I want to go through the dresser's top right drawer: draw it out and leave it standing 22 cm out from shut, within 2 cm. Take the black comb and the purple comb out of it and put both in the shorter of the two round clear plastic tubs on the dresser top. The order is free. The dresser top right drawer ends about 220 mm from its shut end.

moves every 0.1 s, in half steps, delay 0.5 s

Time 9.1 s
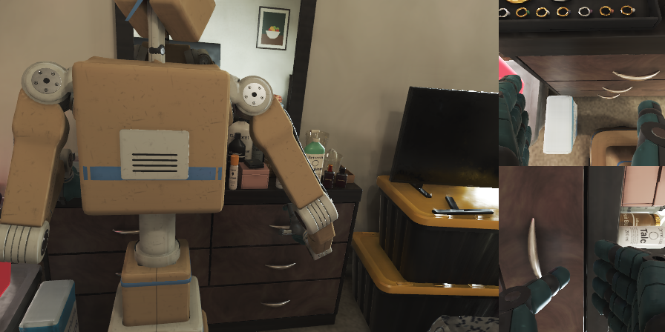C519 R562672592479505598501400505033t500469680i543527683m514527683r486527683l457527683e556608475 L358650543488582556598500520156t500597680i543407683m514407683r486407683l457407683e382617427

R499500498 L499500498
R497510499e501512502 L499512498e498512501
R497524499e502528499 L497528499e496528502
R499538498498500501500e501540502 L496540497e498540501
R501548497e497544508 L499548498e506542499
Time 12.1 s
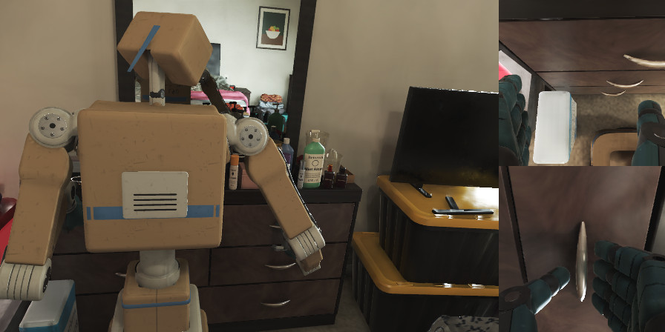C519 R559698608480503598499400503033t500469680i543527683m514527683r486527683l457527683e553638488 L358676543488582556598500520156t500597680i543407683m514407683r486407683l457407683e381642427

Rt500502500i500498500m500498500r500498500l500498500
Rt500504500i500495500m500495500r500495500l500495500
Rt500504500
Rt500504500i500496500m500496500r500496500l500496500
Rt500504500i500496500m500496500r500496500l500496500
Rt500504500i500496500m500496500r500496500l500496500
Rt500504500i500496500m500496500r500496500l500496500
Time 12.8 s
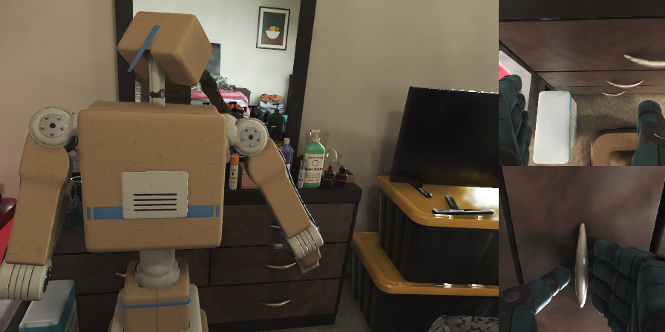C519 R558698610480503598499400503030t500470680i543526683m514526683r486526683l457526683e553638489 L358676543488582556598500520156t500597680i543407683m514407683r486407683l457407683e381642427

Rt500504500i500496500m500496500r500496500l500496500
Rt500504500i500496500m500496500r500496500l500496500
Rt500504500i500496500m500496500r500496500l500496500
Rt500504500i500496500m500496500r500496500l500496500
Rt500504500i500496500m500496500r500496500l500496500
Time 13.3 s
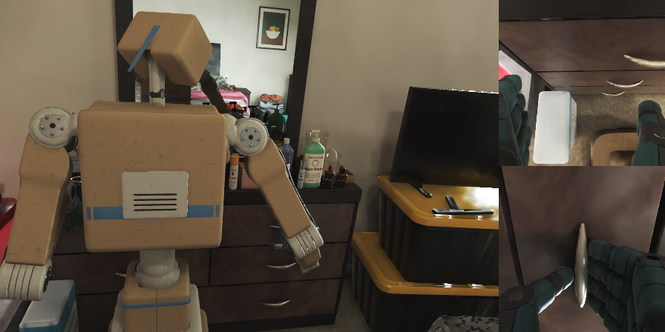C519 R558698610480503598499400503018t500475680i543519683m514519683r486519683l457519683e553638489 L358676543488582556598500520156t500597680i543407683m514407683r486407683l457407683e381642427

Rt500499500i500495500m500501500r500501500l500501500
Ri500495500
Ri500494500
Ri500494500
hold
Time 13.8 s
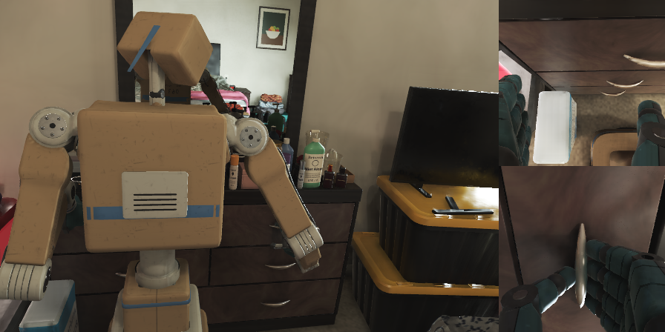C519 R558698610480503598499400503010t500479680i543515684m514515684r486515684l457515684e553638489 L358676543488582556598500520156t500597680i543407683m514407683r486407683l457407683e381642427

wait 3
Rt500506498i500497499m500497499r500497499l500497499
Rt500513495i500494498m500494498r500494498l500494498
Rt500518492i500491496m500491496r500491496l500491496
hold
R499496494m500491497r500491497l500491497
R503496479i500492497
R506498457r500492497l500492497
R512498432t500516494m500492497
R516498415
R518498401
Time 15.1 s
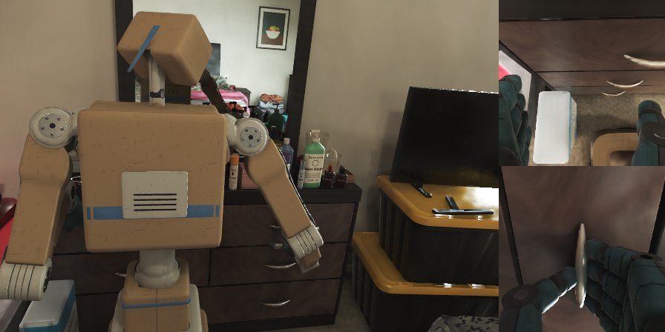C519 R558698610480503598499400503006t500482679i543513683m514513683r486513683l457513683e553638489 L358676543488582556598500520156t500597680i543407683m514407683r486407683l457407683e381642427

R521500393
R521500389
R520500391
R518500401500500500500
R516500413
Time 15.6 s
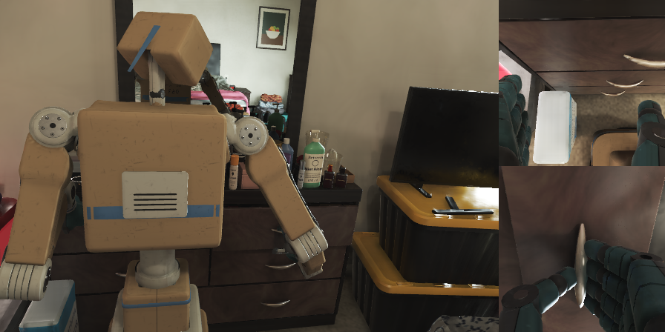C519 R561697596480503598499400503006t500481679i543513683m514513683r486513683l457513683e556634476 L358676543488582556598500520156t500597680i543407683m514407683r486407683l457407683e381642427

R513500428
R511500439
R509500449
R507500459
R503500474
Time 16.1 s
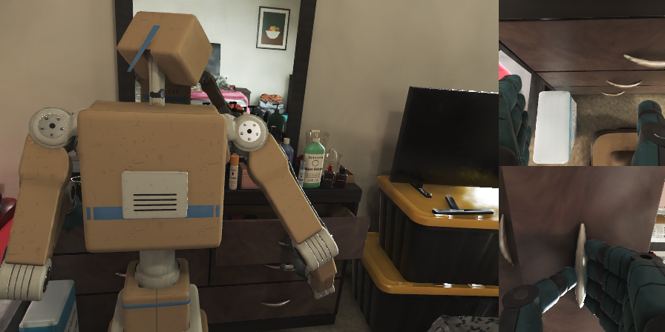C519 R567697569480503598499400503006t500482679i543513683m514513683r486513683l457513683e557628461 L358676543488582556598500520156t500597680i543407683m514407683r486407683l457407683e381642427

hold
hold
hold
R499496498500500500500
hold
